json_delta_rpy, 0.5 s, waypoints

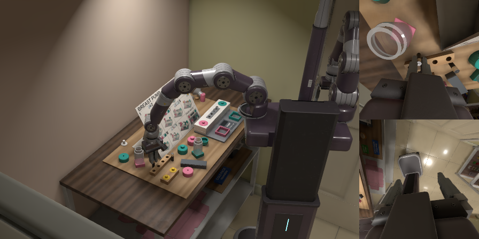R 288 -198 1140, 0 0 -100, 0 -100 0, 94. L 28 645 909, 0 0 -100, 59 -81 0, 13. Base. Camera -1484 383 2250, 81 7 -58, 9 -100 0

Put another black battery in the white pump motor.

{"right": {"position": {"x": -0.2, "y": 0.3, "z": 0.1}}, "left": {"position": {"x": 1.7, "y": -1.6, "z": 21.8}, "grip": 0.10}}
